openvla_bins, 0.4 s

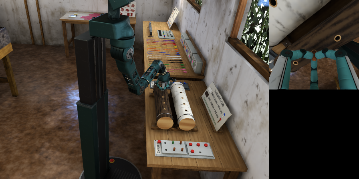R 220 5 1795, -5 86 51, -91 17 -37, 7, tips 0 -11 135, 10 6 136, -11 6 135. Base. Camera 1063, 5 -86 -51

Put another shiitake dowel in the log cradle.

128 135 133 128 128 128 0 128 128 128 128 128 128 128 128 128 128 128 128
